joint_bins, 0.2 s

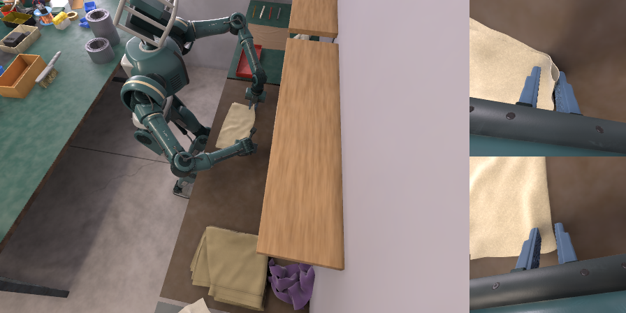R joints 65 45 -85 87 104 -61 -57, 467 -142 808, -9 53 -85, 99 0 -11, 22. L joints 94 28 -124 88 103 -59 -37, 467 142 804, -10 -5 -99, 99 0 -10, 22. Torso joints 382. Base. Camera 548 -892 1929, -9 52 -85, 98 18 0

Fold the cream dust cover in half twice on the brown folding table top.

137 126 126 131 115 127 137 50 133 130 129 130 122 131 131 50 128 128 128 128
